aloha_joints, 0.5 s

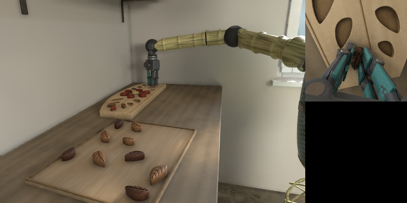R joints 109 57 60 63 106 83 -53, 849 -654 49, 0 1 -100, 82 -57 0, 19. Torso joints 478. Base. Camera 465 766 362, 25 -92 -29, -97 -26 -2
[1.906, 0.993, 1.050, 1.099, 1.848, 1.442, -0.922, 0.17, 0.478, 0.000, 0.000, 0.000]

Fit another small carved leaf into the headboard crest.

[1.900, 0.990, 1.049, 1.095, 1.850, 1.438, -0.924, 0.09, 0.478, 0.000, 0.000, 0.000]
